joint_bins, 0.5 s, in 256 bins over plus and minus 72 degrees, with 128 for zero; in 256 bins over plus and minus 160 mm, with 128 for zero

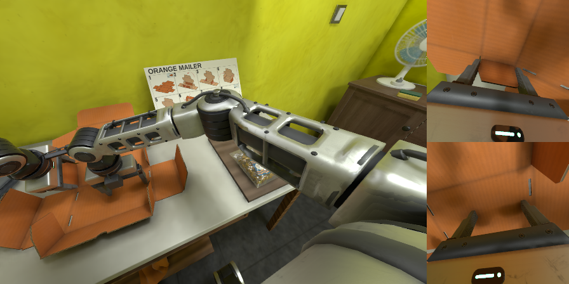R joints 84 -8 -101 65 81 -76 77, 471 99 16, 15 -1 -99, -4 -100 0, 95. L joints 96 48 -115 95 66 -50 -34, 566 249 51, 50 -2 -87, -87 5 -50, 74. Torso joints 341. Base. Head -26 42. Camera 113 -37 441, 67 -32 -67, -43 -90 0

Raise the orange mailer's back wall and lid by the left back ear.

128 128 128 128 128 128 128 222 133 136 124 144 119 126 138 207 129 128 128 128 128 128
